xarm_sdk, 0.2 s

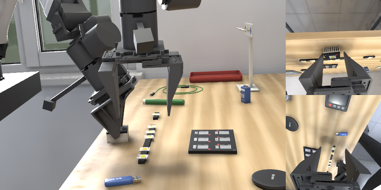R 511 -226 117, -1 14 -99, -100 1 1, 75. L 444 -16 23, 53 -1 -85, 2 100 1, 64. Camera 524 -793 262, -2 98 -21, 100 1 -7
right.set_servo_cartesian([510.6, -225.9, 116.8, 179.2, 8.0, -90.8])
right.set_gripper_position(850)
left.set_servo_cartesian([444.1, -15.6, 23.0, 179.6, 31.8, 178.5])
left.set_gripper_position(722)

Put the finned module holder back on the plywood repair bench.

right.set_gripper_position(849)
left.set_servo_cartesian([443.4, -15.8, 22.9, 179.5, 29.7, 178.9])
